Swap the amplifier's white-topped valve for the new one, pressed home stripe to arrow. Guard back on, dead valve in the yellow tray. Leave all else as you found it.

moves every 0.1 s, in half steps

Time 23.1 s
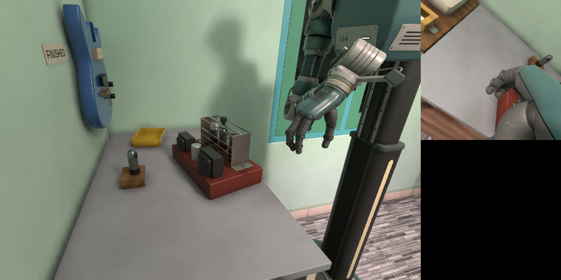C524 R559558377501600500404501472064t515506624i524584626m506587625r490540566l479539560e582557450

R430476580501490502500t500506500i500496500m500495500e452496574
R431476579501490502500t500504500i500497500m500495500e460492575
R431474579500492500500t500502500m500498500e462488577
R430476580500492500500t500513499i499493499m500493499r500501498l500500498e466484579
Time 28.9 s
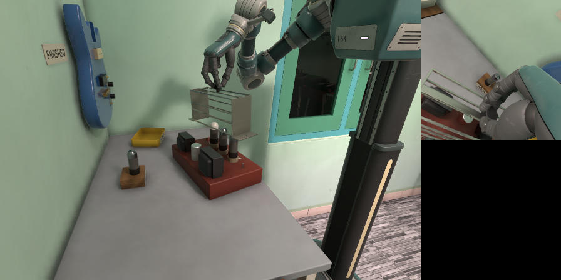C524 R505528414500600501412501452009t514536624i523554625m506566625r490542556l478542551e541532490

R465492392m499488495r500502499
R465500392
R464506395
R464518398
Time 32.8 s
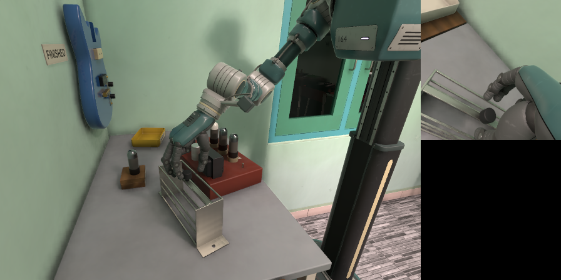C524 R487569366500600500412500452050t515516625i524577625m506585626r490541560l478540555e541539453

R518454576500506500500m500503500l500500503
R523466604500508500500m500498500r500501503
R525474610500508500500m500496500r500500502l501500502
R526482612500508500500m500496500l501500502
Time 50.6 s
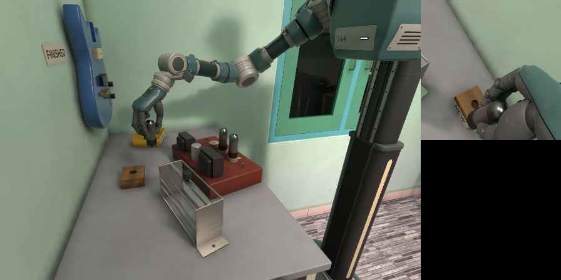C524 R455563415499600500427500432021t514527624i524561626m507565625r490543556l478542551e534528481

R586454551499522498500
R589460552499522498500
R590466553499522498500
R591472555502520499500
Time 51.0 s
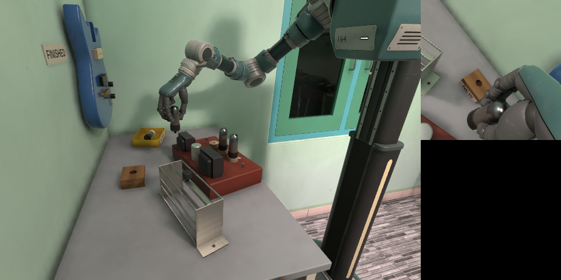C524 R473556426499600499417499444021t514527624i524561626m507565625r490543556l478542551e544531497

R593480554502520499500
R594490556502520499500
R594500556499522498500
R590516553499522498500
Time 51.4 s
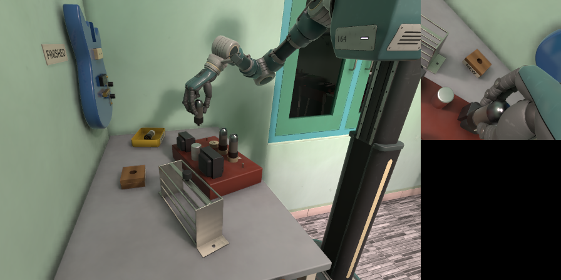C524 R491555437500600499410499457021t514527624i524561626m507565625r490543556l478542551e558531511

R585538550499522498500
R567554538502518499500
R542564524502516499500
R520560510502512499500
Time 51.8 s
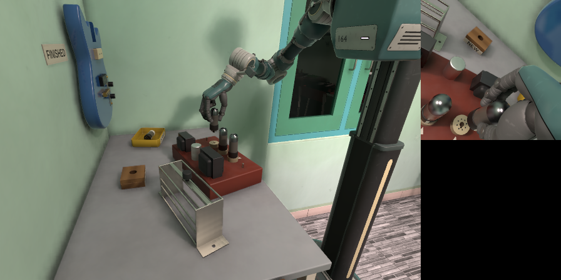C524 R503566445500600500405500469021t514527624i524561626m507565625r490543556l478542551e573531520

R508548501t504526491
R503528498
hold
hold
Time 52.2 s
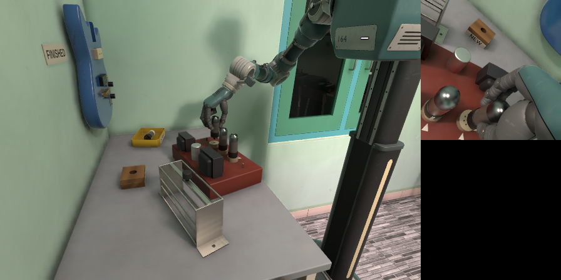C524 R503571445500600500404500471021t515527624i524561626m507565625r490543556l478542551e576533519

hold
R502502499500506500500
R500506497500512500500
R501510494500514500500
R501510494501514502500
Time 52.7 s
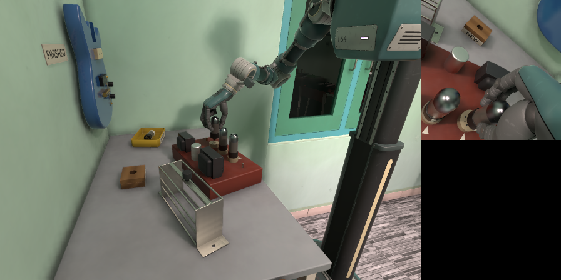C524 R503572444500600500403500477021t515527624i524561626m507565625r490543556l478542551e576535517

R502510496501510502500
R500510497500506500500
R502512499
R502512499500502500500
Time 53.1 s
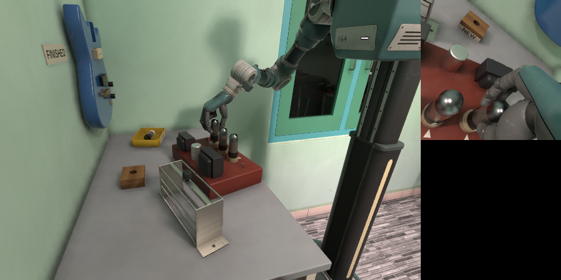C524 R503575444500600500402500482021t515527624i524561626m507565625r490543556l478542551e577538515

hold
R503502498
hold
hold
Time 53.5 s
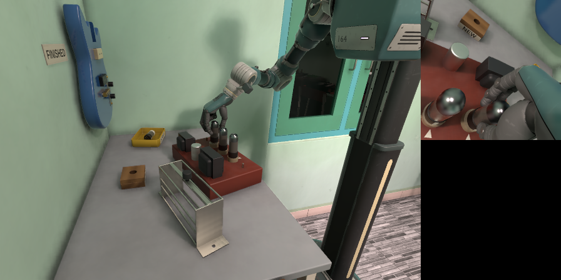C524 R503576444500600500402500482021t515527624i524561626m507565625r490543556l478542551e578538514

hold
hold
hold
R502500499
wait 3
R502504496t506534486i496481492m499484492
R502512496t506536485i496480492m499483492
R502518496e502498503
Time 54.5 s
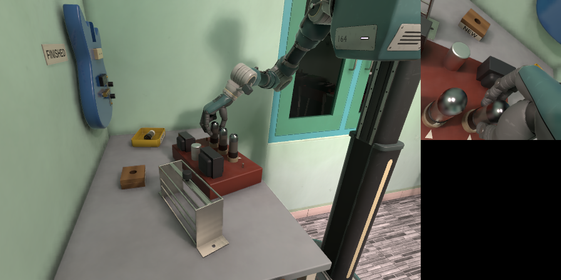C524 R503577444500600500402500482021t516527624i523561626m506564625r490543556l478542551e578538514

R502522499i497479492
R504528499
R504534499t504537484i497480492
R503536500
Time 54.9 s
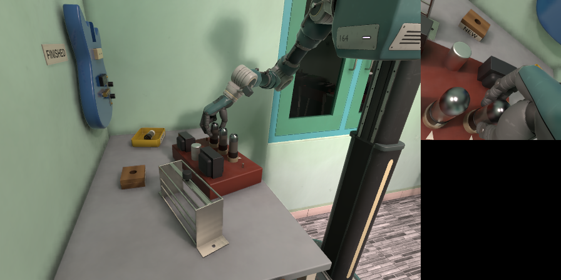C524 R502578444499600500402499482020t515527624i523561626m506564624r490543556l478542551e578538514

hold
hold
R504522499t504535486i498481493m499485494
R504510499t504533488i498483494m499486495
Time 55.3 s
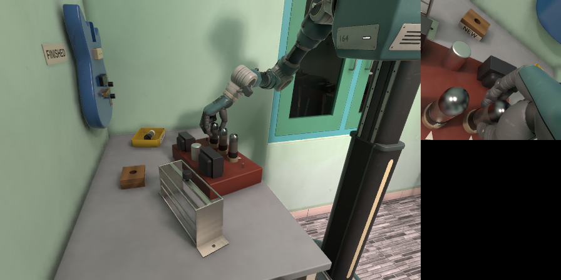C524 R502578444499600500402499482020t515527624i523561626m506564624r490543556l478542551e578538514

R504500499t503531488m500487495
R504494499t503530489i498484494
R503492498t503529490m500487495
Rt502528490i498484494m499488495
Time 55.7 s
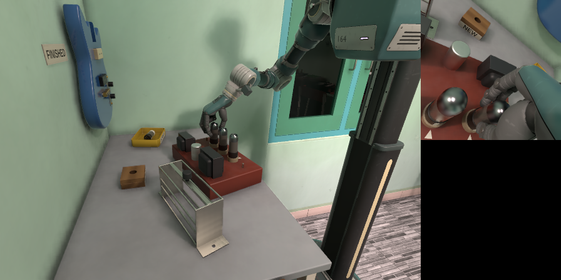C524 R502578444500600500402501482020t516527624i525561626m506564625r490543556l478542551e578538514

R505494497i497485494
hold
Rt502521494i497489496m500490496
R503496498t501507499i499496499m500497499
R503498498t500499500i500501500m500501500
Rt500499500i500501500m500501500
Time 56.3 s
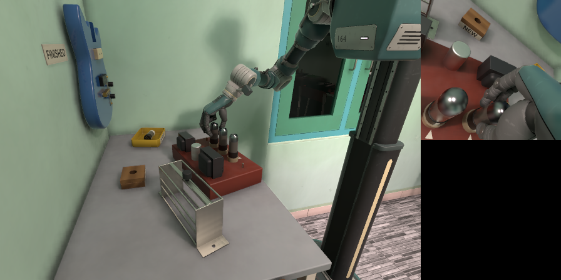C524 R502577444500600500402500482023t515526625i525562626m505566625r490543556l478542551e578538514

Rt500498500i500502500m500501500
Rt500498500i500502500m500502500
Rt500495499i500506499m500505499r500499501l500499501
Rt500491499i499513499m501511499r500499502
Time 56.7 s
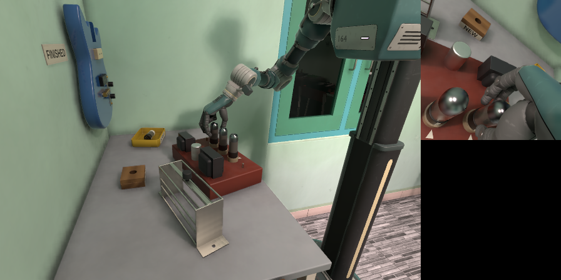C524 R503577444500600500402500482032t515522624i525567625m505570625r490543556l478541551e578538514

R502496499t500489500i499515500m501513500r500498506l501498505
R502480499t500493500i499511500m501508500r500499504l500499504
R502456499r500499507l501499506
R502426499r500499505
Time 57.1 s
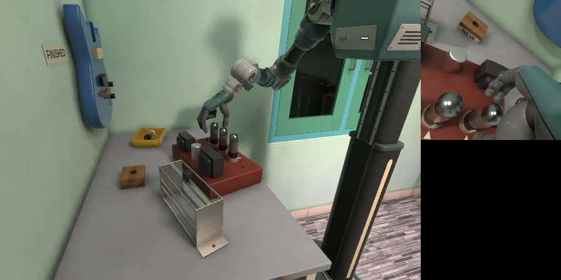C524 R503572444500600500402500482052t515514624i524580625m507580625r490541563l479539557e576537515

R500410490r500499503l501499503
R493428456500494500500r500500501
R485460417500490500500r500500501l500500501
R481482391500488500500
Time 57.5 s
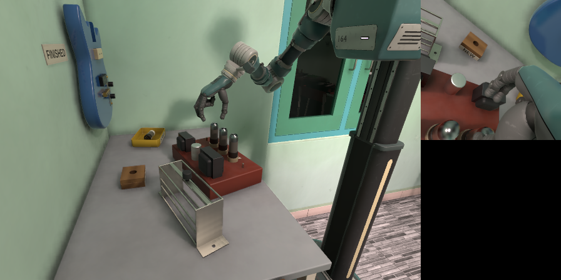C524 R500559433500600500403500478052t515513624i524580625m507580625r490540566l479539559e567539508

R480492386500488500500
R481496388500486500500
R481498391500486500500e448510414
R479500389498488501500e451504415
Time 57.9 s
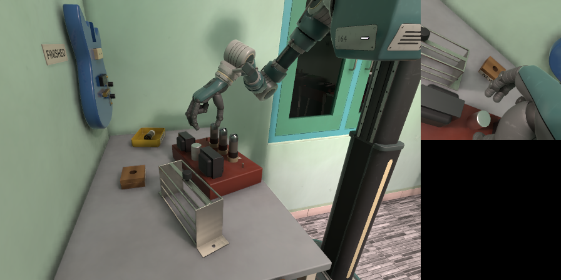C524 R496559410501600500405501469052t515513624i524580625m507580625r490540566l479539560e555543489

R479502389498488501500
R481504388498488501500
R481506388500486500500
R481508388500486500500
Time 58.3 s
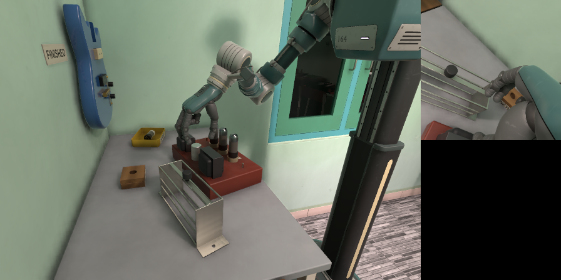C524 R491560387501600500408501460052t515513624i524580625m507580625r490540566l479539560e547543470

R481508391500488503500
R482510400498488501500
R486514412498490501500
R490520438498492501500
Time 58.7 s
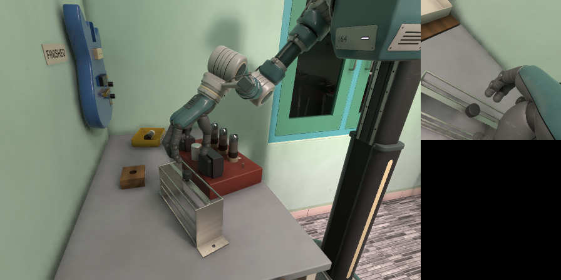C524 R487562368500600500412501453052t515513624i524580625m507580625r490540566l479539560e542540453

R495522466
R499514488
hold
hold
R503500500
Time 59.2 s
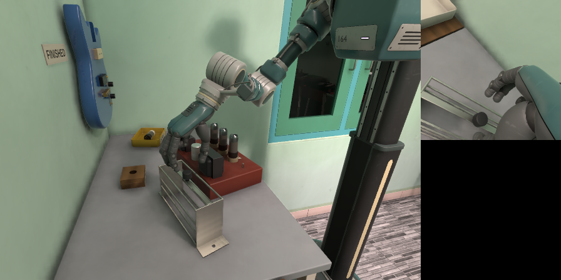C524 R487565365500600500412500452052t515513624i524580625m507580625r490540566l479539560e543539450

hold
hold
R498516504500496500500t500505500i500495500m500496500
R496530508500492500500
R497538510500492500500t500505500i500495500m500496500
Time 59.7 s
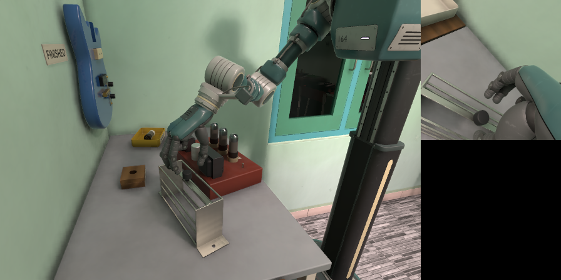C524 R486568366500600500414500450045t515516624i524577625m507577625r490540566l479539560e543540452

R501532504500494500500t500504500i500495500m500496500
R503520500i500495500m500496500
Rt500503500i500495500m500496500
Rt500503500i500495500m500496500
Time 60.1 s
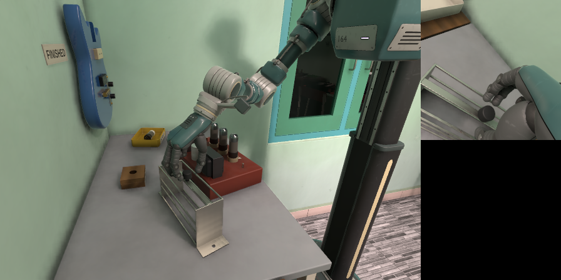C524 R486572367500600500415500447036t515520624i524571625m506573625r490540566l479539560e544541453

Rt500503500i500495500m500496500
Rt500503500i500495500m500496500
Rt500503500i500495500m500496500
Rt500503500i500495500m500496500
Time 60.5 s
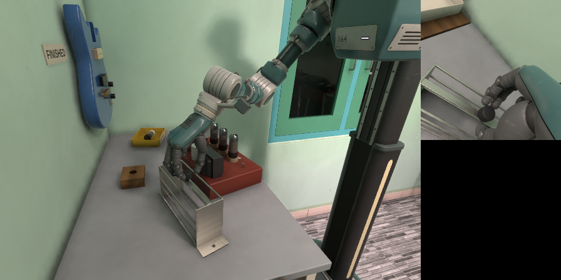C524 R486572367500600500415500447027t515524624i524564625m506568625r490540566l479539560e544541453

Rt500504500i500495500m500496500
Ri500495500m500496500
Rt499504501i500495500m500496501
Rt499504501i500494500m500496501
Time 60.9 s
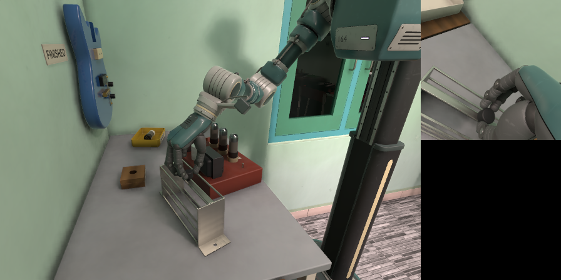C524 R486572367500600500415500447018t515528624i524559626m506563625r490540566l479539560e544541453

Rt500505500i500494500m500495500
Rt500505499i499497499m500498499
Rt501513496i498495497m500495497r500500498l500500498
Rt502520493i498492496m499492496r500500497
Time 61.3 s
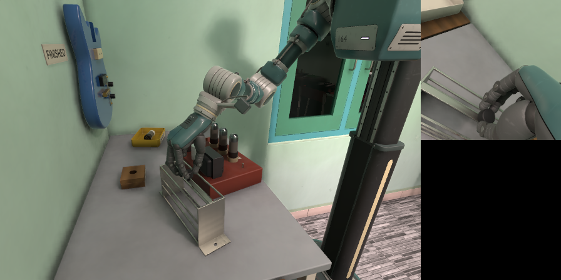C524 R486572367500600500415500447014t515529625i524556626m507561625r490540566l479539559e544541453

Rt502522493i498490496m499490496r500500497l501500497
R502496499r500500497
R502478499m500489495r500500497l501501497
R502456499r500500497
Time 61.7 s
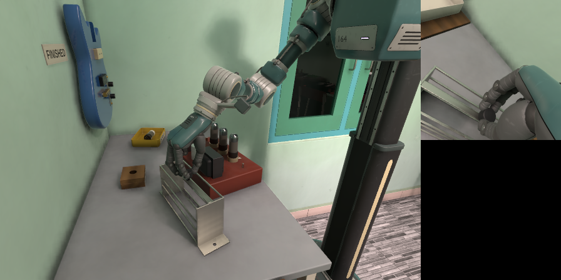C524 R486571367501600500415500448012t515531624i524555625m506561626r490540562l479539556e544541453

R502424499e472476495
R503400500r500501497l500500498
R507386510
R512386523
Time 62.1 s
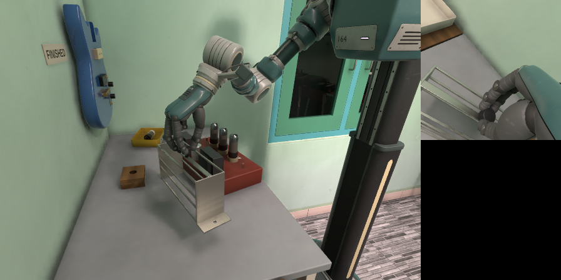C524 R486553368500600500415500447012t515531624i524555625m507561625r490541558l479540553e538536452

R521396546500502500500t503520493r500501498l500501498e455458537
R529408565e449448569
R535428586502502499500e463460583
R539442595502502499500r499501499l500501499e489482577
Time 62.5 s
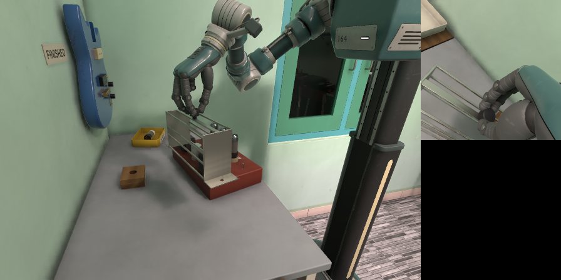C524 R491535380500600499414499448012t515531624i524555625m507561625r490542557l479541551e530528463

R544458602502502499500e506498580
R545468603502502499500
R546480605502504499500
R545486608
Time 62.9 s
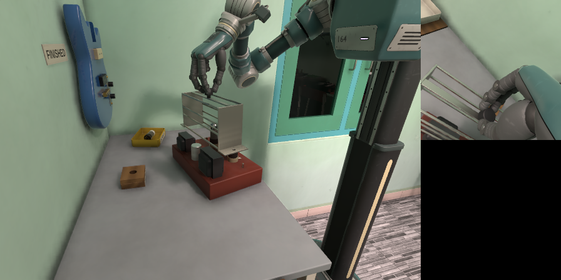C524 R499528401500600500413499450012t515531624i524555625m507561625r490542556l478542551e533528480

R547496609
R545502608502502499500
R542510596
R534514579
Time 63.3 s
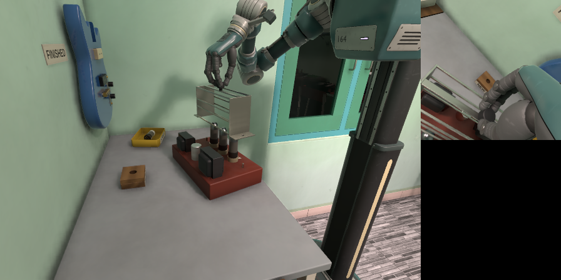C524 R508528423500600499413500451012t515531624i525555625m507561625r490542556l478542551e544528501

R523518552
R514516529
R507510510
R504504502
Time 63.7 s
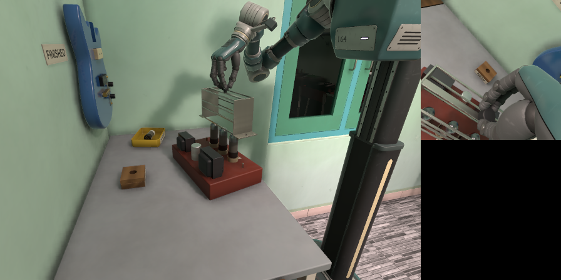C524 R511532431500600500413500451012t515531624i525555625m507561625r490542556l478542551e552527510

hold
hold
R503512498500500503500
R503530493501498504500
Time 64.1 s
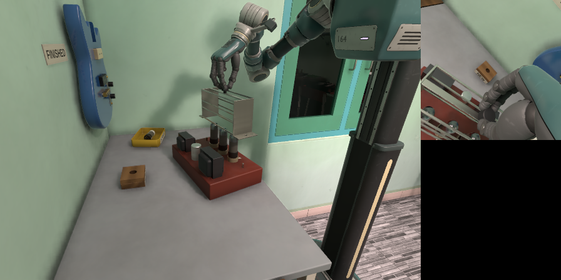C524 R511533431500600500413500451012t515531624i525555625m507561625r490542556l478542551e552528511

R503552493
R502564496500498503500
R502568499
R503562498
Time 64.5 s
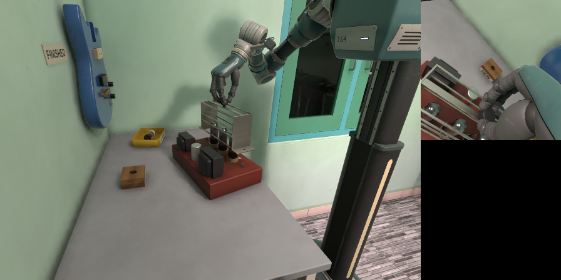C524 R511545430498600500413498450012t515531624i525555625m507561625r490542556l478542551e560531514

R503546498
R503530498
R503514498
hold
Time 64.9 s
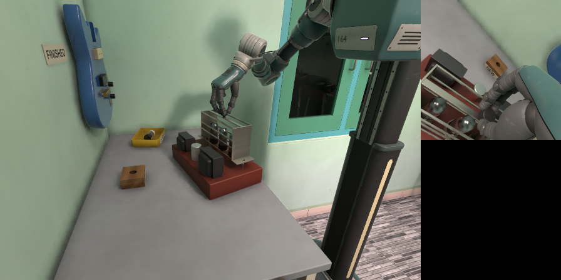C524 R511553430498600500413498450012t515531624i525555625m507561625r490542556l478542551e564532515

hold
hold
R500502497503500500500
R499506498
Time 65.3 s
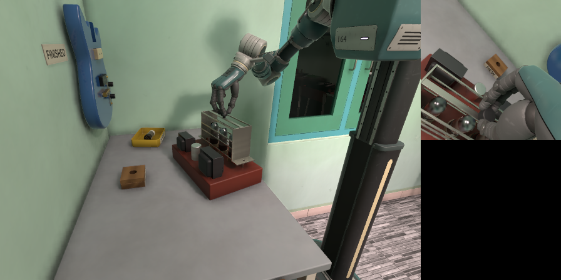C524 R511553430498600500413498450012t515531624i525555625m507561625r490542556l478542551e564532514

R499510498
R502510499
R503508498
R503502498
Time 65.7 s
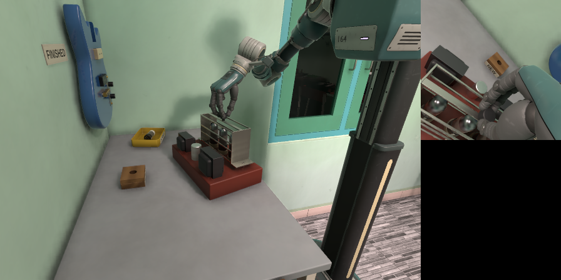C524 R510555430498600501413499450012t515531624i525555625m507561625r490542556l478542551e565533514

hold
hold
R502504499
R503510498
R503514498
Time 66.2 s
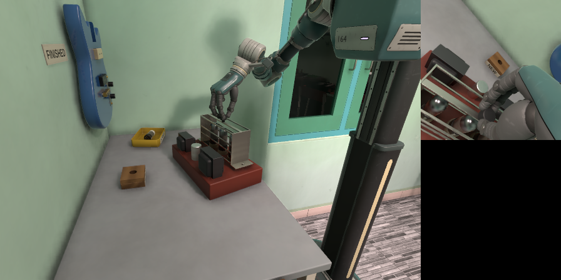C524 R510557430498600501413499450012t515531624i525555625m507561625r490542556l478542551e566533514

R503512498
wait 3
R502500499t500510497i499495498m499494497
R502498499t500501500i500499500m500499500
Rt500499500i500501500m500501500
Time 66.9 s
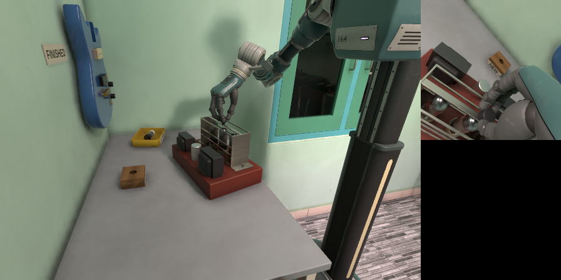C524 R510558430498600501413498450013t515530625i525556625m506562625r490542556l478542551e567533515

Rt500499500i500502500m501502500
Rt500499500i500502500m500502500
Rt500498500i500503500m500503500
Rt500492500i499512500m500508500r500500503l500499503
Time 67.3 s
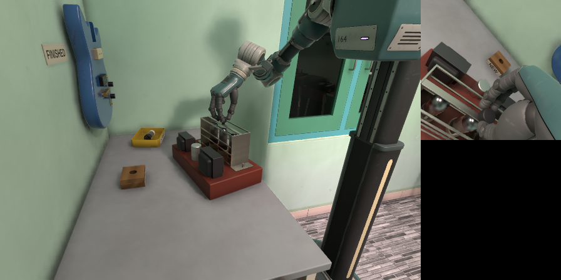C524 R510558430498600501413498450018t515528625i525558625m507564626r490542556l478542551e566533515

R503496498t500488500i499517500m500512500r500499504
R503480498t500486500i499519500m500514500r500497504l501498506
R503458498t500492500r500499505l500499503
R502440499l500500503
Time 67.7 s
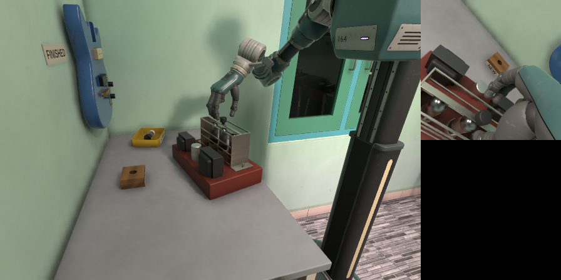C524 R511555430498600501413498450050t515514625i524579626m507579626r490540561l478540556e565533514

R502430499r500500504l500500502
R502420499r500500502
R503416498r500500502l501500501
R500430497l501500501
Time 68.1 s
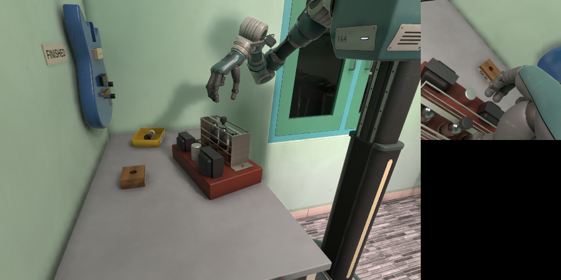C524 R510539430498600501413498450052t515513625i524580625m507581626r490540565l478540558e556530512

R502452496r500500501
R503474498l500499501
hold
hold
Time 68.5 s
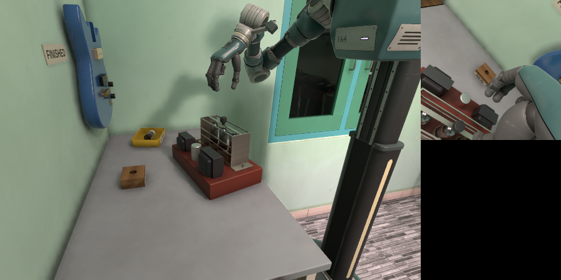C524 R511532430498600501413498450052t515513625i524580625m507581626r490540566l478539559e552528510

R502500499
hold
hold
hold
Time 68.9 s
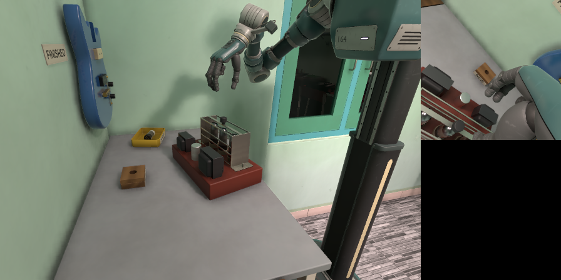C524 R510532430498600501413498450052t515513625i524580625m507581626r490540566l478539559e552528510

hold
hold
hold
hold
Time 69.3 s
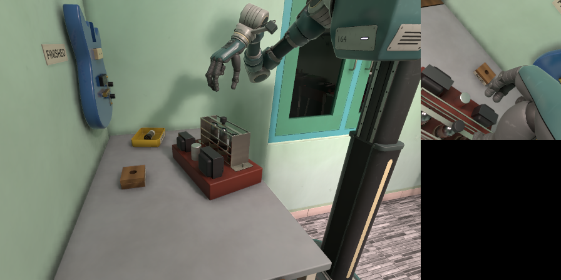C524 R510532430498600501413498450052t515513625i524580625m507581626r490540566l478539559e552528510

hold
hold
hold
hold
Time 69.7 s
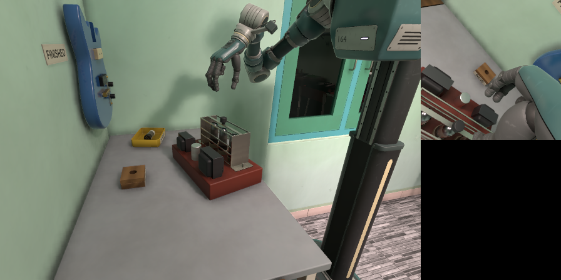C524 R510532430498600501413498450052t515513625i524580625m507581626r490540566l478539559e552528510

done
